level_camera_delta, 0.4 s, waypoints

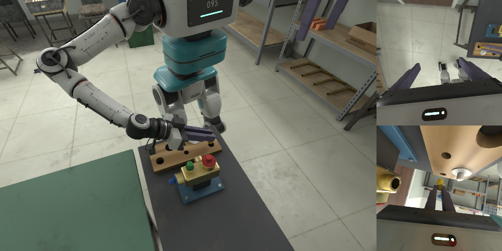R 70 536 444, 87 44 22, -29 9 95, 15. L 374 236 595, 0 100 0, -84 0 -54, 128. Base. Camera 610, -1 74 68, 100 2 0

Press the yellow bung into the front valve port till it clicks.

R483487494456488498485 L500500500500500500500 B500500500
